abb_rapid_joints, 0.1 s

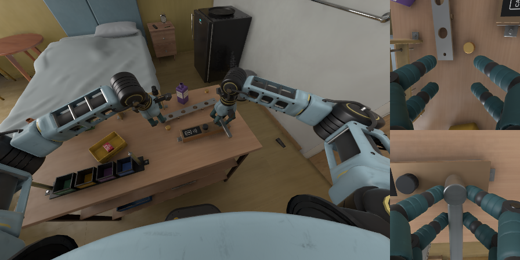R joints 70 47 -75 104 -108 91 -45, 489 -186 94, 9 -1 -100, 17 -99 2, 18, tips 19 -17 129, 19 18 131, -19 14 131, -19 -13 130. L joints 69 40 -70 112 -123 85 -102, 517 93 150, 42 -13 -90, -90 -21 -38, 41, tips 19 28 131, 19 -28 131, -19 -28 131, -19 28 131. Torso joints 679. Base. Camera 126 -11 568, 57 -8 -82, -14 -99 0
T_ROB_R: MoveAbsJ [70.2,46.7,-75.1,103.7,-107.7,90.6,-44.9], vmax, fine, tool0;
T_ROB_R: g_MoveTo 18.3;
T_ROB_R: Set_thumb [19.3,-16.9,129.3];
T_ROB_R: Set_index [18.6,17.6,130.9];
T_ROB_R: Set_middle [-18.6,14.0,130.6];
T_ROB_R: Set_ring [-18.6,-12.9,130.3];
T_ROB_L: MoveAbsJ [68.8,39.6,-69.7,112.1,-122.8,84.9,-102.4], vmax, fine, tool0;
T_ROB_L: g_MoveTo 40.7;
T_ROB_L: Set_thumb [18.6,28.5,131.2];
T_ROB_L: Set_index [18.6,-28.4,131.0];
T_ROB_L: Set_middle [-18.6,-28.4,130.8];
T_ROB_L: Set_ring [-18.6,28.2,130.9];
Set_torso [678.6];
Set_base [0.0,0.0,0.0];

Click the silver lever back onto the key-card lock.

T_ROB_R: MoveAbsJ [69.3,46.6,-75.7,103.3,-108.6,89.4,-45.1], vmax, fine, tool0;
T_ROB_R: g_MoveTo 3.8;
T_ROB_R: Set_thumb [18.7,15.4,109.6];
T_ROB_R: Set_index [18.6,-30.4,91.9];
T_ROB_R: Set_middle [-18.6,-31.4,91.9];
T_ROB_R: Set_ring [-18.6,31.1,92.3];
T_ROB_L: g_MoveTo 41.2;
T_ROB_L: Set_thumb [18.6,28.4,130.4];
T_ROB_L: Set_index [18.6,-28.2,130.8];
T_ROB_L: Set_middle [-18.6,-28.1,130.8];
T_ROB_L: Set_ring [-18.6,28.2,130.8];
Set_base [0.1,-0.2,0.0];
